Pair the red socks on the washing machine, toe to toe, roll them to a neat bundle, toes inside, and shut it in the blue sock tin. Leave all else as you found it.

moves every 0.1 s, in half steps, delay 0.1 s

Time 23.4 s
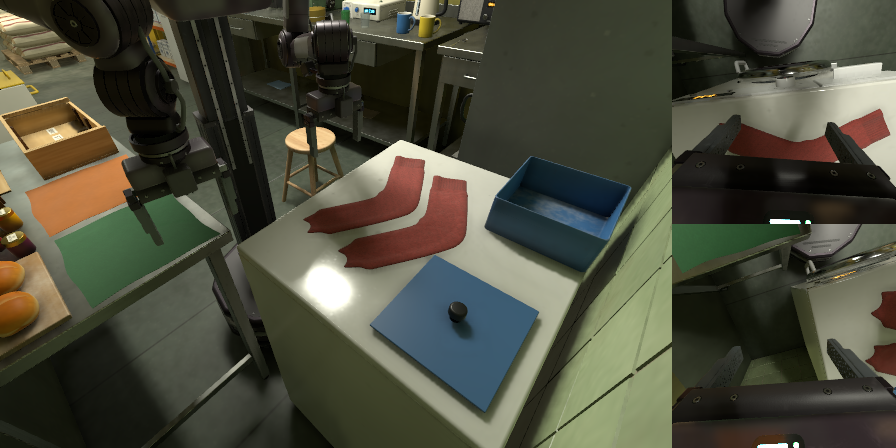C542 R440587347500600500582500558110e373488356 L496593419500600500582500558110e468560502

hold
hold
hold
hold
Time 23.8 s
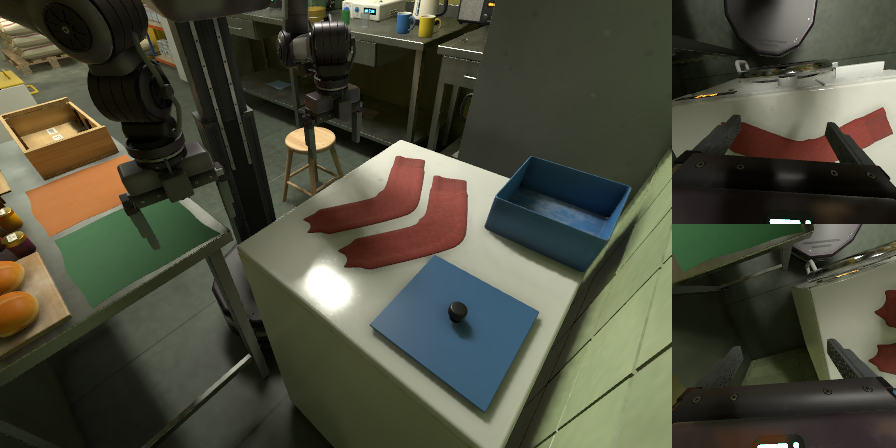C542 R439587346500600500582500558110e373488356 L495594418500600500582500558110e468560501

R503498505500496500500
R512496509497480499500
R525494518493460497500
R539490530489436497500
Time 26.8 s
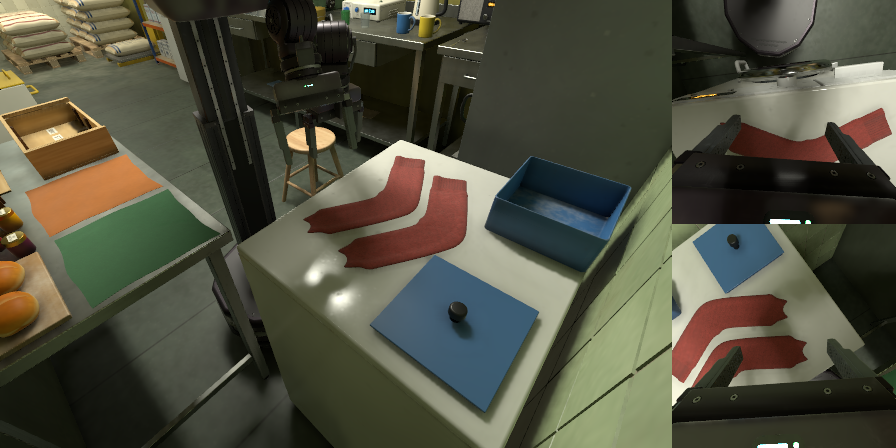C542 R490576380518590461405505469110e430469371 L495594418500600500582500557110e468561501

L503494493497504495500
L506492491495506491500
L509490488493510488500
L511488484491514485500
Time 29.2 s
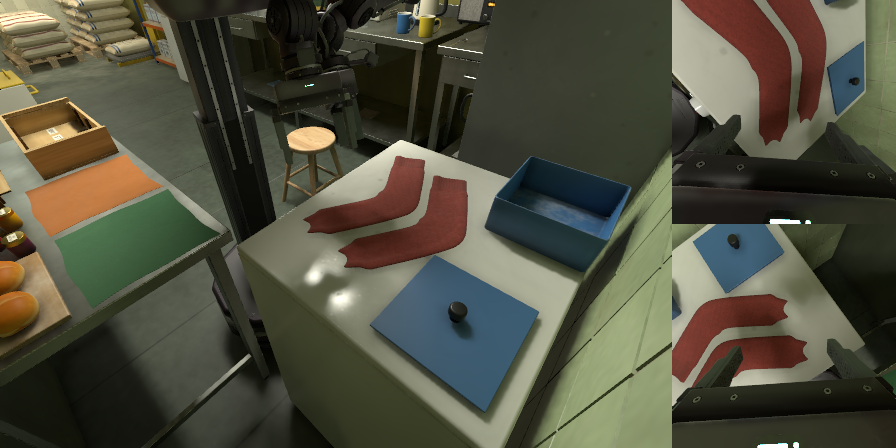C542 R490576380517590461405505469110e430469372 L508584409523585452514448416110e546518498

L571500550528528476500e526436508
L572494552527522479500e521440511
L569492551526518482500e515446512
L564488550526516484500e509452511
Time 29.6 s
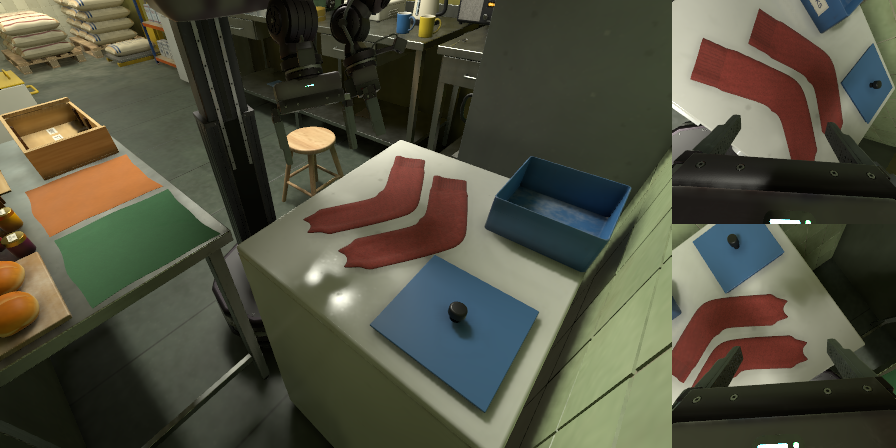C542 R490576380517590461405505469110e430469371 L524584420529589465490466406110e550505501

L559484546522512486500e507454512
L553482540520510487500e506464510
L545482536519508488500e505472509
L540482531515508491500e501472509
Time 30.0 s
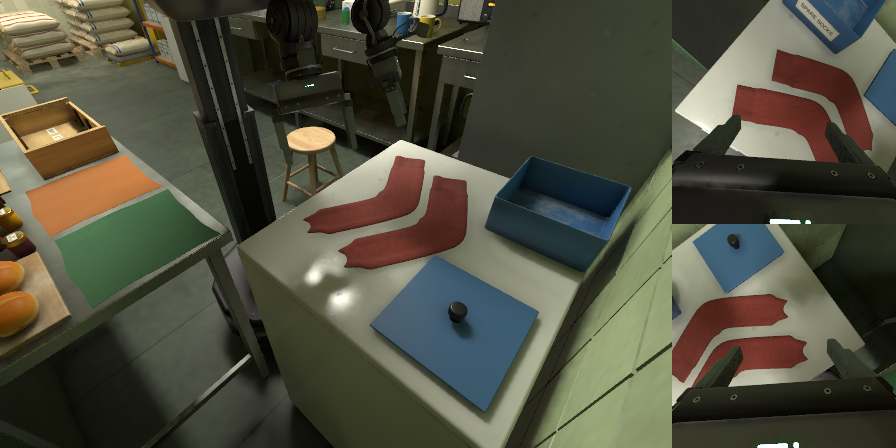C542 R490576380517590461405505469110e430469371 L537580430536591477479484404110e552496505

L536482527514506492500e502476508
L528484523510504494500e500484507
L520486518509504495500e500486504
L514490515507502496500e501490502
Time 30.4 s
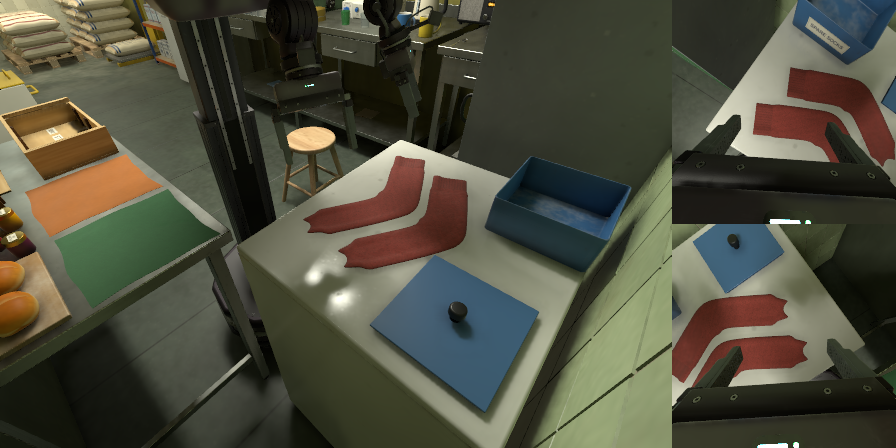C542 R490576380517590461405505469110e430469371 L543577434538591482475492404110e552492507

L509492511505502497500e500492500
L504494507
hold
hold
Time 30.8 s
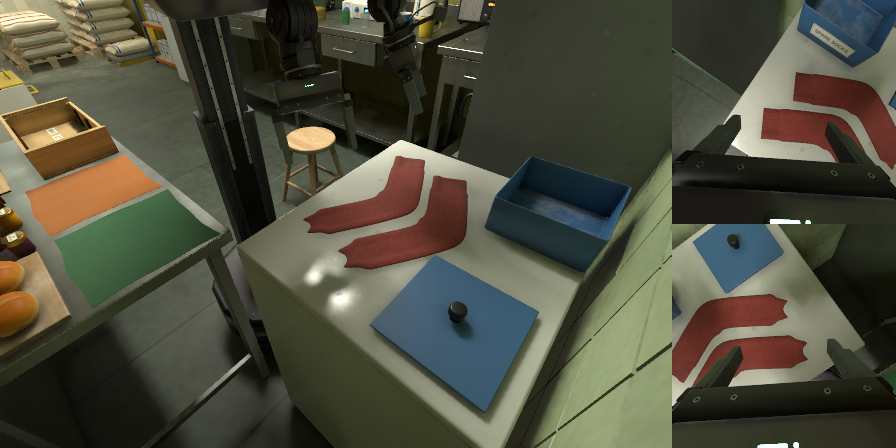C542 R490576380517590461405505469110e430469371 L545576436539591484474495404110e552490508

L497498499
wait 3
L494498501
L493496500
hold
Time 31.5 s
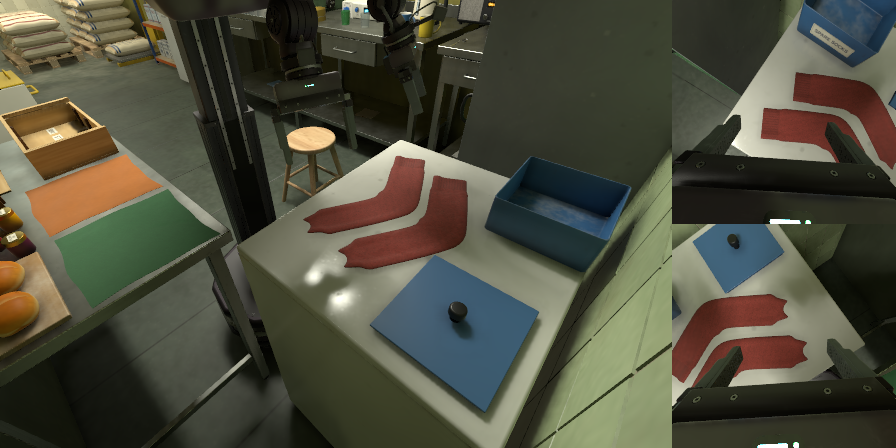C542 R490576380517590461405505469110e430469371 L545576436539591484474495404110e552490508

hold
hold
R497502502 L497502502
R497516502e501518502 L497516502e501516494
R497534499e500536500 L497532502e501536494
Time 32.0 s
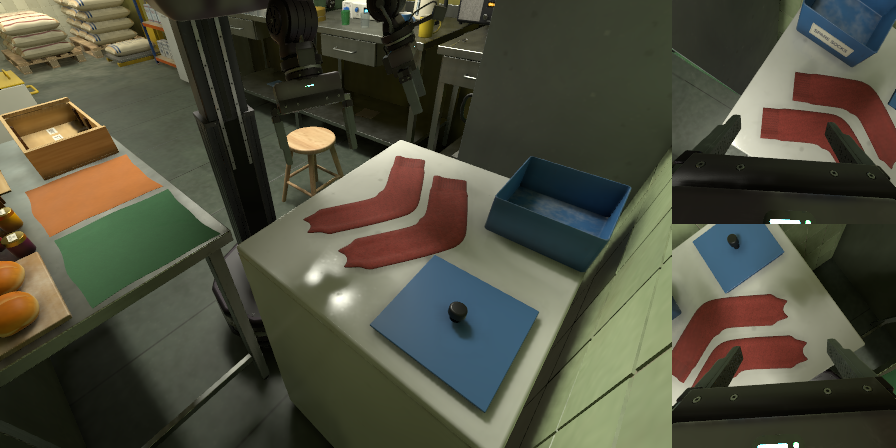C542 R490577380518590461405505469110e430471372 L545577436539591484474495404110e552492507

R497544499e500548500 L497544499e501548497
R497548499e502550499 L497550499e501548497
R498548501e503548501 L498548501e500546496
R497542502e500544500 L497540502e501544497
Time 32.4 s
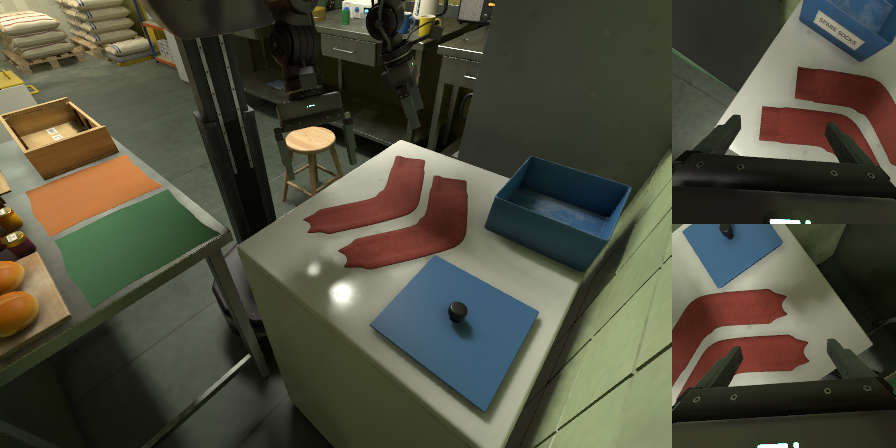C542 R490587380517590461405505469110e430481372 L545588436539591484474495404110e552502507

R496526500e497534499 L497524502e501536497
R496508500 L498508501e500518500
Re502504499 Le501504497
R498498501 L496498500
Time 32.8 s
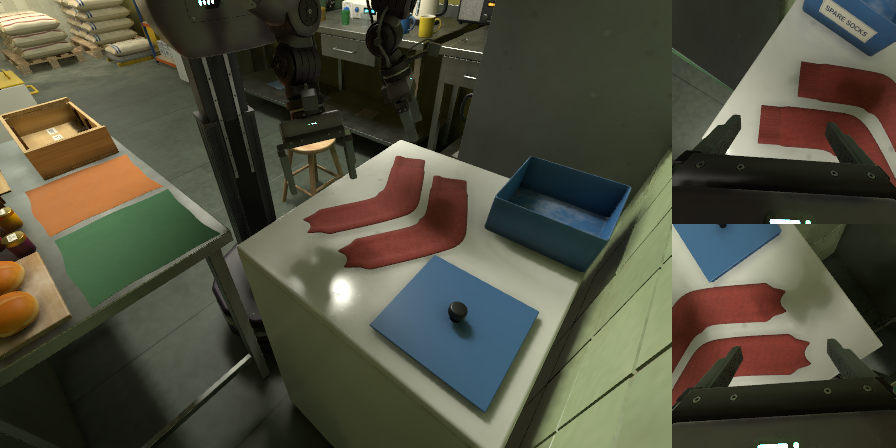C542 R490592380518590461405505469110e430485371 L545592436539591484474494404110e552507508

hold
hold
R501506490500500500475 L506504491500500500475
R508514479500502500460 L516512483500500500460
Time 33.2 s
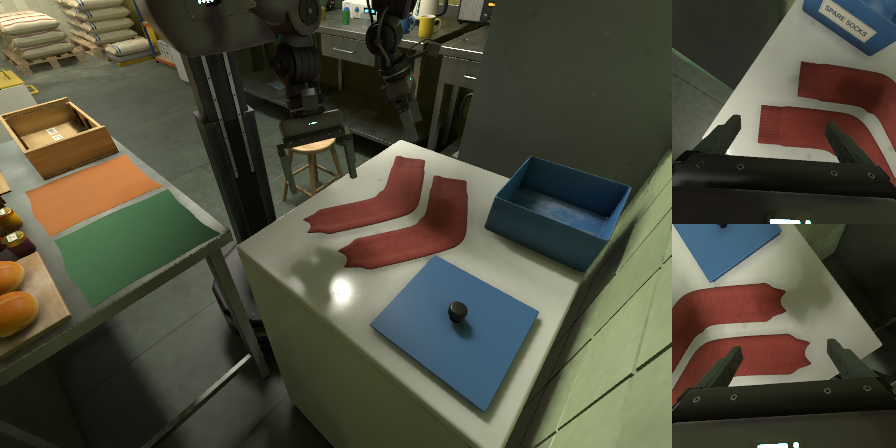C542 R490592380517590461405505469110e430486371 L545593435539591484474495404110e552507507

R518524461500502500460 L532524471500502500460
R523534446500502500460 L546532460500502500460
R528542436502504499460 L555538452500502500500
R531546432501504497460 L558542450499504498460
